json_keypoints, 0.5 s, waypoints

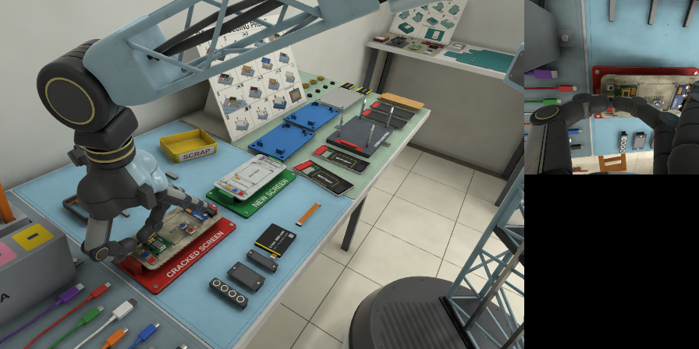R 869 125 849, -7 -9 -99, -63 -76 11, 4, tips 0 -16 158, 30 120 161, 0 11 160, -30 121 160. Camera 740 554 1285, -12 -82 -56, -99 7 10
{"arm": {"points": [877.3, 135.8, 968.5, 876.9, 134.0, 847.9, 861.8, 115.7, 850.6], "thumb": [0.0, -15.6, 157.8], "index": [30.3, 120.1, 161.1], "middle": [0.0, 11.5, 160.0], "ring": [-30.3, 121.2, 160.2]}}

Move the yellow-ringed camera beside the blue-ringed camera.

{"arm": {"points": [827.8, 67.7, 970.0, 827.9, 66.4, 849.6, 814.6, 49.9, 851.6], "thumb": [0.0, -14.8, 157.1], "index": [30.3, 121.2, 159.2], "middle": [0.0, 10.5, 160.0], "ring": [-30.3, 118.9, 161.3]}}
